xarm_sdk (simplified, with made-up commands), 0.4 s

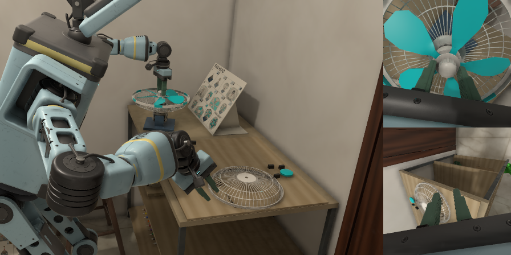R 476 -291 174, 56 22 -80, -72 -33 -60, 23. L 392 635 181, -1 0 -100, -36 93 0, 40. Base. Camera 262 -1235 754, 14 92 -37, 99 -13 7
right.set_servo_cartesian([476.4, -290.8, 173.5, -142.9, -1.4, -66.4])
right.set_gripper_position(182)
left.set_servo_cartesian([391.9, 635.4, 180.7, 179.7, -0.4, -158.7])
left.set_gripper_position(306)
base.move(0.0, 0.0, 0.0)

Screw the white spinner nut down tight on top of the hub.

right.set_servo_cartesian([476.5, -290.8, 173.4, -142.9, -1.4, -66.4])
left.set_servo_cartesian([391.4, 635.5, 180.0, 179.7, -0.4, -154.2])
base.move(0.0, -0.2, 0.0)
